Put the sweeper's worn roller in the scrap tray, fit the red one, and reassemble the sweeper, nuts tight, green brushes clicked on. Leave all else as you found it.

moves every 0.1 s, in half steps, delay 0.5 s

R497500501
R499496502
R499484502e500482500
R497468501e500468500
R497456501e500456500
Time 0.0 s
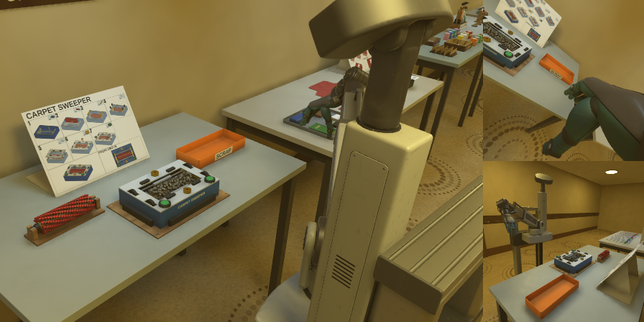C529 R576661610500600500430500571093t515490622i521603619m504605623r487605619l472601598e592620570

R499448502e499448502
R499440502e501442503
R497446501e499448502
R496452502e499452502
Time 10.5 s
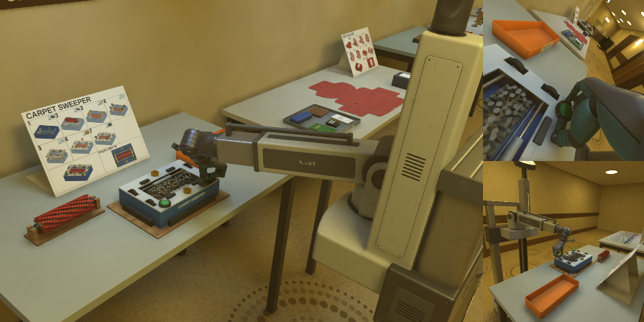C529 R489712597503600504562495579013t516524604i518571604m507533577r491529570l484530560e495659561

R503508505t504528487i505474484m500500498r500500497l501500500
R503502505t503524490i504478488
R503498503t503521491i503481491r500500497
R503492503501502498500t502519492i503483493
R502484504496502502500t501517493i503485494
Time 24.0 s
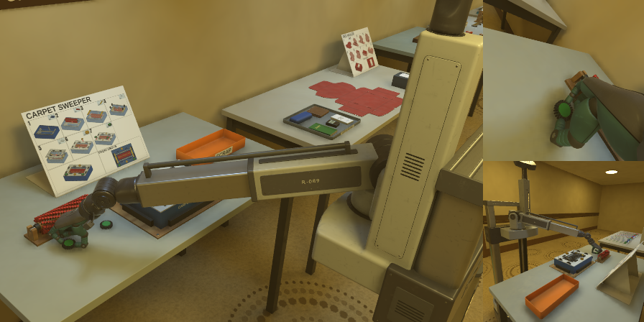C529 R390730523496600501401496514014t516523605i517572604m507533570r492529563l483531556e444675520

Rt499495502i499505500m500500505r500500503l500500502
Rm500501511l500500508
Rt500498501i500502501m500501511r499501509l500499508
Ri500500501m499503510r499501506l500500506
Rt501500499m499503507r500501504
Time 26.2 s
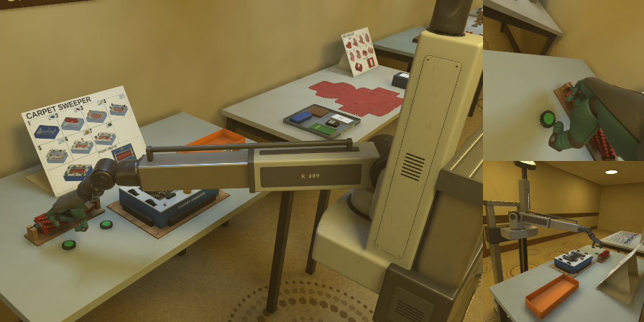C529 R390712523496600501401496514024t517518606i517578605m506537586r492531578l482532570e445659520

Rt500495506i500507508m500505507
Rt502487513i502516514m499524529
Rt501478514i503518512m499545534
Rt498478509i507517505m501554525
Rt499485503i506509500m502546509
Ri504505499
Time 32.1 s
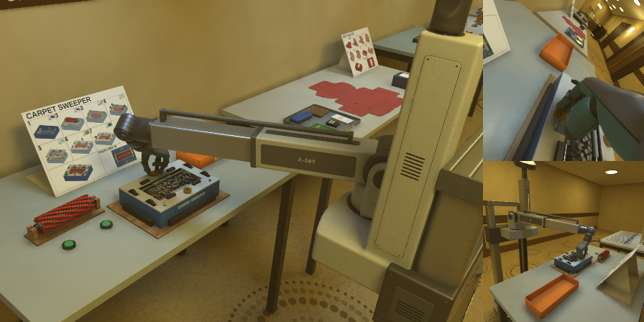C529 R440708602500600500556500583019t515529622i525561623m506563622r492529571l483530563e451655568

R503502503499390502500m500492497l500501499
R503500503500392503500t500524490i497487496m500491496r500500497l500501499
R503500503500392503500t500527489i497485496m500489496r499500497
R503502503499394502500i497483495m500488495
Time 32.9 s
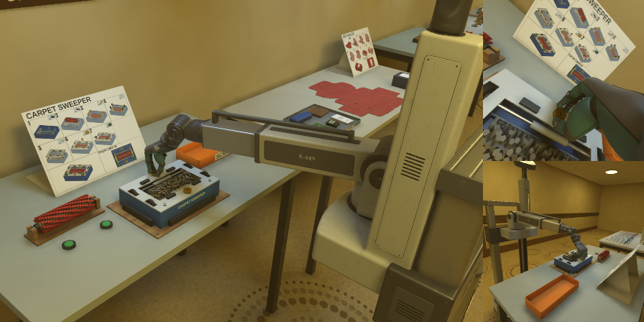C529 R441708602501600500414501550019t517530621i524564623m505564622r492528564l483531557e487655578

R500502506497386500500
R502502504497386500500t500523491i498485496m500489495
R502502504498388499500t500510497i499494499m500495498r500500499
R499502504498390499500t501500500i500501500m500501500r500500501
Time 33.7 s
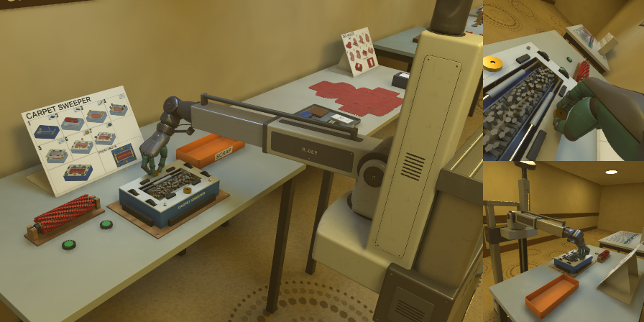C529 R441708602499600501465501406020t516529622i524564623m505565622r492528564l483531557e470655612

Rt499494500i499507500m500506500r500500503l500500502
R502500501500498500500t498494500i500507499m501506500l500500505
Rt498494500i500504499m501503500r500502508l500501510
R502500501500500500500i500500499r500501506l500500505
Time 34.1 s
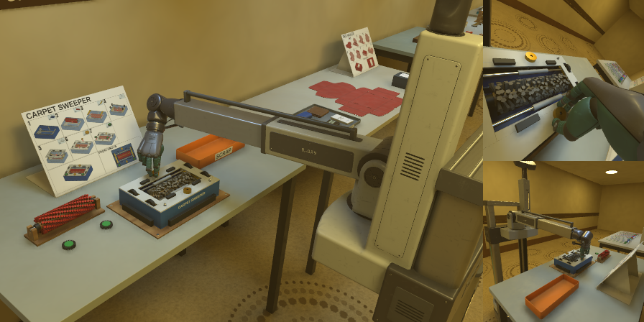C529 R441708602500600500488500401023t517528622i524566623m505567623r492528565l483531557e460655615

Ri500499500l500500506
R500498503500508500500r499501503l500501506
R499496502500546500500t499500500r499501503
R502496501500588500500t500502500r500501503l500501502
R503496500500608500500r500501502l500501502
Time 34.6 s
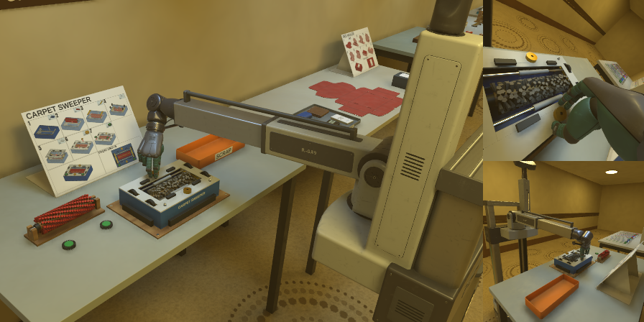C529 R441708602500600500488500401035t515522622i523572623m506572623r492529572l482531564e460655615

R503496500500612503500t501502500
R502498501500612503500
R502500501502612501500
R502500501502614501500
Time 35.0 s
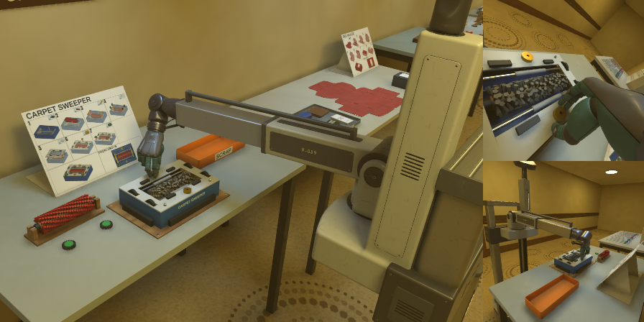C529 R440707602501600500466500406036t514521622i523572623m506572623r491530576l482532569e468655613

R500498500502614501500
R500498500502610501500
R500498500503606503500
R500500500503606503500
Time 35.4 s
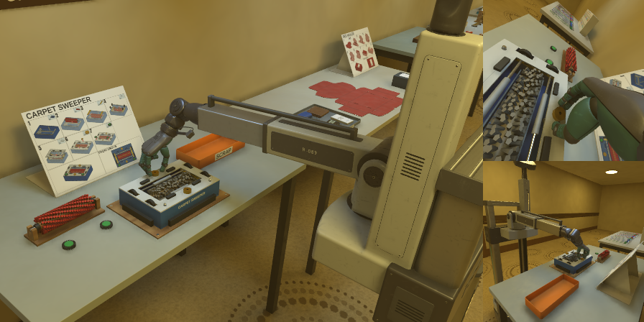C529 R441707602501600500408501461034t515523622i523571623m506572623r491531578l481532570e485654599

R497500500503606500500
R497498503503610500500
R497498503503612500500
R500498503501612498500
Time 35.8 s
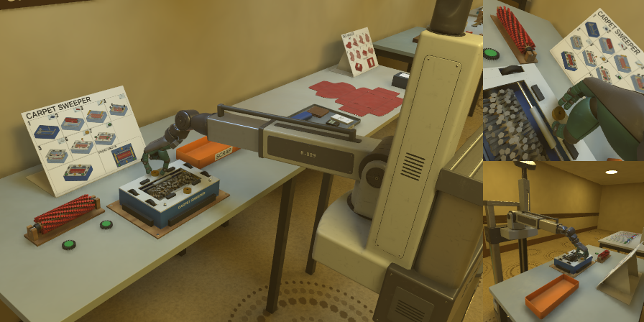C529 R441707602501600499409501542033t515523622i523571623m506572623r491531578l481532570e488654579

R500498503501614498500
R499500502501614498500
R499502502500612497500i500499500
R500504503500612497500t500504500i500495500m500496500
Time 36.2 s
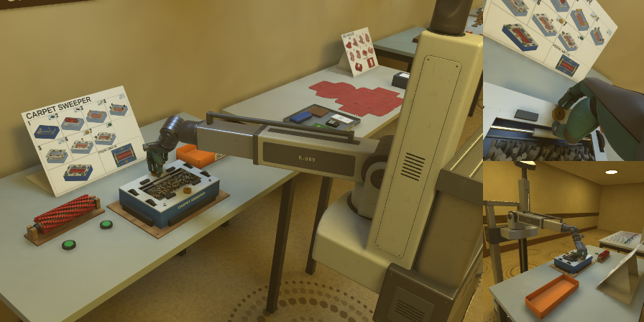C529 R441707602499600499466501594033t515523622i523571623m506572623r491531578l481532570e474654566

R500504503500612497500t500508500m500492500
R500502503500576497500t500505500i500495500m500495500
Rt500499500i500495500m500495500
Rt501503499i500498500m500499500
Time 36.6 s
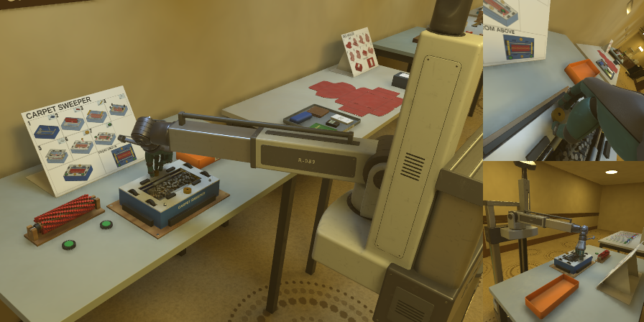C529 R441707602499600500547501588033t515523622i523571623m506572623r491531578l481532570e452654567

R502500501498502499500t502512497i500496499m500495498r500499497l501500498
Rt503521494i499492498m500493497r500499496l502499496
Rt503522492i499491497m499491496r500499496
R502500504500496500500t502522492i498490497m499490496r500499496l502499496
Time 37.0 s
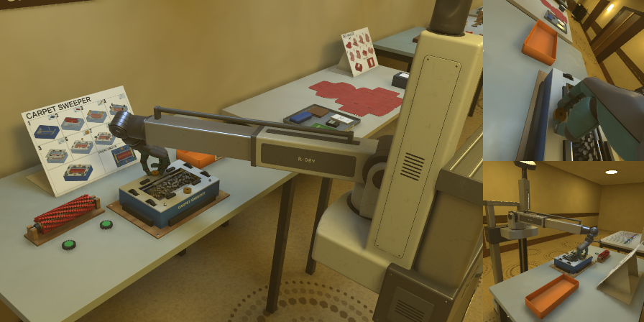C529 R441708602500600501590500543024t514527622i523566623m506566623r491531578l481532570e440655576

R502500504500462500500r500499496l501500496
R502500501500418500500r500499496l501499496
R502500501500394500500i499490498r500499496l501500496
R503500503500388500500r500499496l501500496
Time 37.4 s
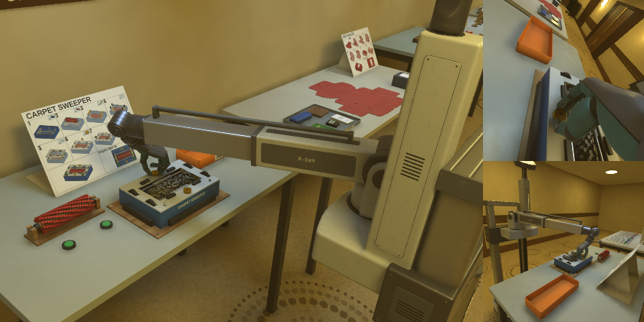C529 R441708602500600500591500542020t515528622i524564623m506564622r491531575l482532567e440655577

R503500503500386500500r500499496
R502500501502386501500r500499496l500500497
R502500501502388501500r500500496
R502500501502388501500
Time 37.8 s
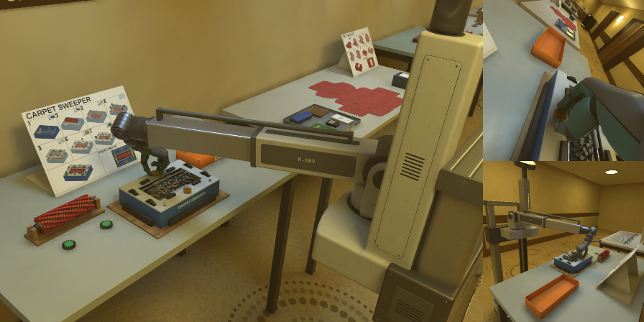C529 R440708602500600500568500573020t515529622i523564623m505564622r492529571l483531562e450655568

R502500501502388501500
R503500503499390502500t501520493i498489497r500500497
R503500503499394502500
R503500503499392502500
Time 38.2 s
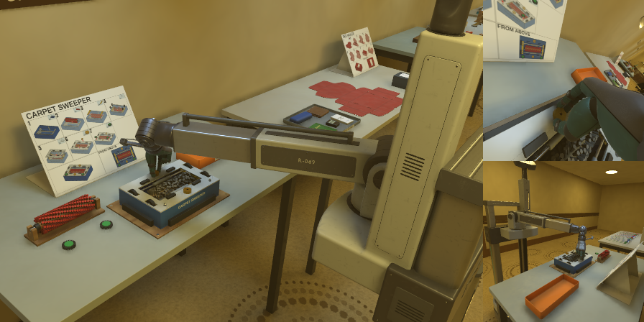C529 R441708602501600500492500600019t515529622i524564623m505564622r492528567l483531558e472655566

R502500504499392502500
R500500503499390502500
R500500503499386502500
R500500503496386502500
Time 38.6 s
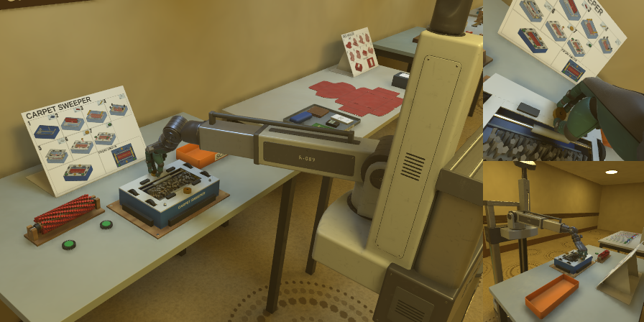C529 R441708602501600500422501562019t515530622i523565623m505564622r492528565l483531556e487654577

R500500503497388500500
R500500503497388500500t500518493
R500500503498386499500t500509498i500495499m500495499r500500499
R500500503498388499500t501500500i500501500m500501500r500500501l501500500
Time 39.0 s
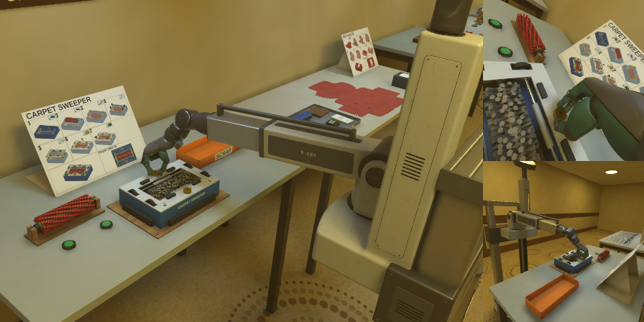C529 R441708602501600501403501476019t515530622i523564623m505564622r492528564l483531556e486655596

R500500503497416497500t501500500r499500500l500500499
R500498503497460497500t500500499i500501500r500500499l499500500
R502496501498518499500t499499500m500501500r500500499l500500501
R502496501500572500500t499499500i500501500m500501500l500500501
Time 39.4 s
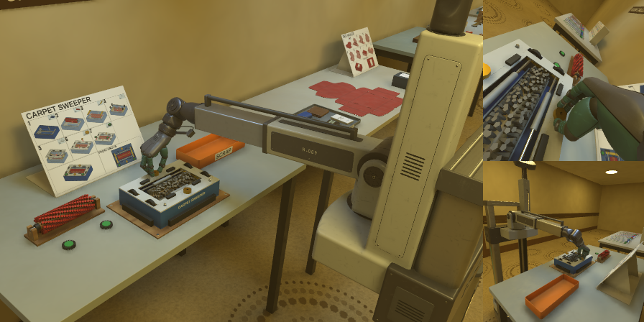C529 R441708602499600501443500418020t514530622i523564623m505564622r492528564l483531556e470655612

R502496501500602500500t500496500i499505500m500505500r500500501l501500502
R503496503500612500500i500506500r500500505l500501505
R503498503499614502500i500503500m501503500r499502509l500500506
R502498501500614503500m501501500l500501510
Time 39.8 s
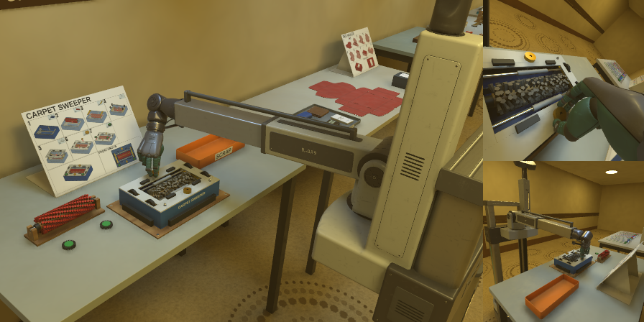C529 R441708602500600500480500402024t515527622i524567623m505567623r492528564l483531556e462655615

R500498500502614501500r499502507l499501507
R500500500502614501500r500501503
R500500500502610501500r500501503l500501502
R500498500503608503500l500501504
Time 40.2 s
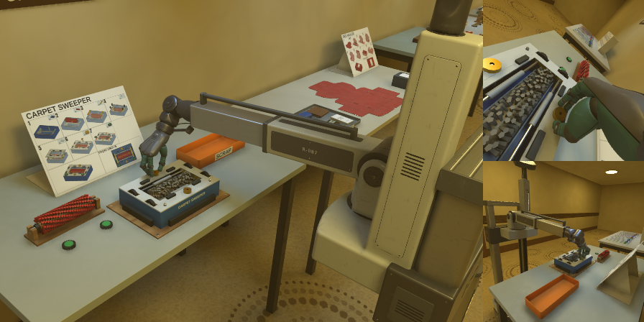C529 R441707602501600500417501444032t514524622i523572623m506571623r492529570l483531560e481654605

R499498502503608503500
R499498502502608501500l500500502
R497498503503610500500
R497498503503612500500
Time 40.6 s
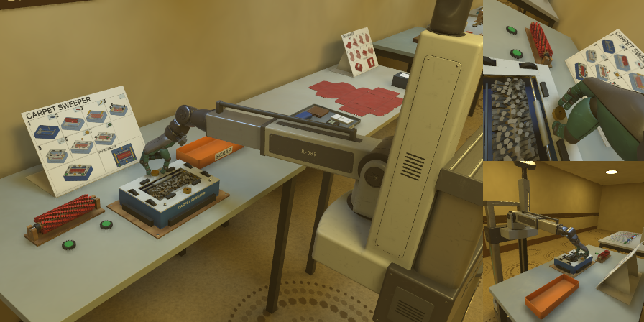C529 R441707602501600499401501514033t514524622i523571623m506571623r491531576l482532567e489654586

R497498503503614500500l500500501
R499498502503612500500
R499500502501612498500
R500502503500614497500
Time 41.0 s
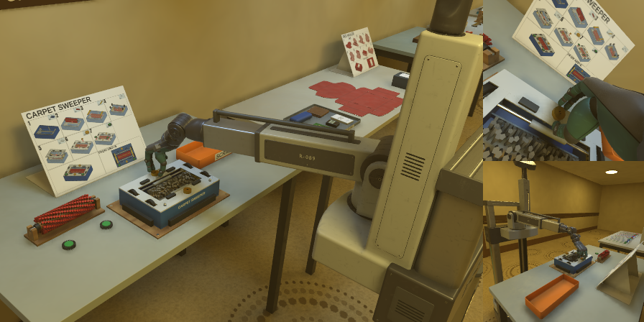C529 R441707602500600499440501580033t515524622i523571623m506571623r491531578l482532570e481654570

R500502503500614497500t500503500i500496500m500497500
R499504502500612497500t500505500i500494500m500495500
R499502502500594497500i500494500
R499500504500548497500t500504500i500494499m500495500
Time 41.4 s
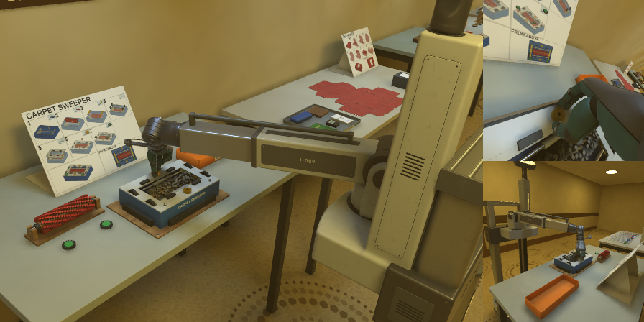C529 R441707602499600500519500598033t515524622i523571623m506571623r491531578l482532570e460654565

R502498504498514499500t501499500m500495500
Rt502507498i500496499m500498499r500500499l501500500
Rt503516495i499493499m500495498r500499496l501499497
R499500502500480500500t503523492i499490498m500493496l502499496
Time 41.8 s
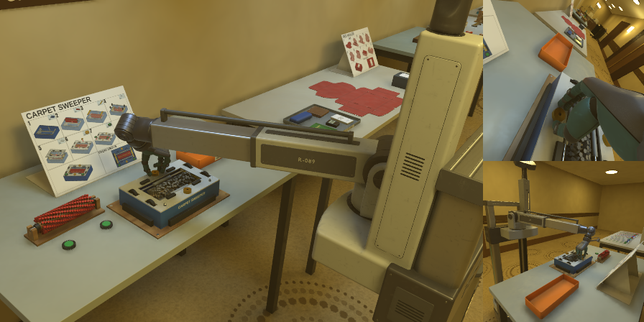C529 R441708602500600501585500553026t514526622i523567623m506568623r491531578l482532570e441655575

R500500503500436500500m499492497r500499496
R502500501500402500500i498488497m499491496r500499496l502500496
R503498503500390500500r500499496l501500496
R502500501500388500500m500492497r500499496l501499496
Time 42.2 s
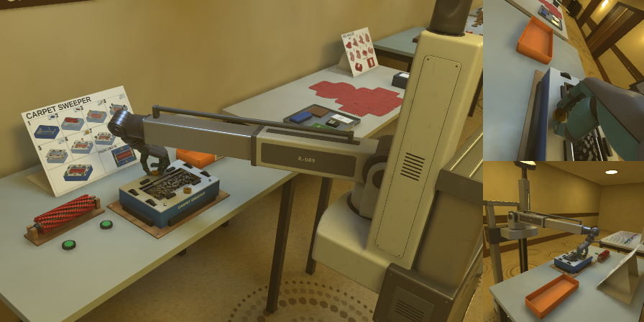C529 R441708602500600500591500542023t514526622i524564623m506564623r491531578l482532570e440655577

R502500501500388503500r500499496l501499496
R502500501500386503500t500521492r500499496l501500496
R503500503502388501500t500521493r500499496
R503500503500390503500r500499496l500500498
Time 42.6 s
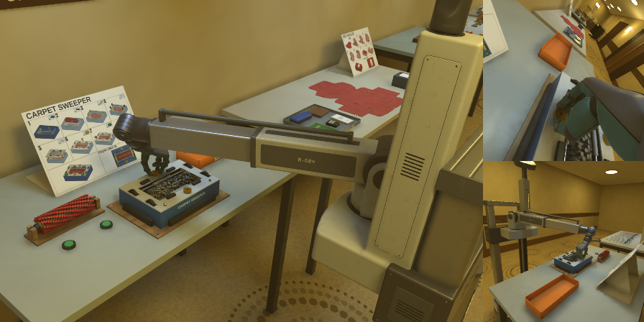C529 R441708602501600500550500587019t516528621i524563623m505563622r492530573l483531564e453655567

R503500503499390502500
R503500503499392502500t499519493r500500497l500501499
R503500503499394502500
R502500504499394502500
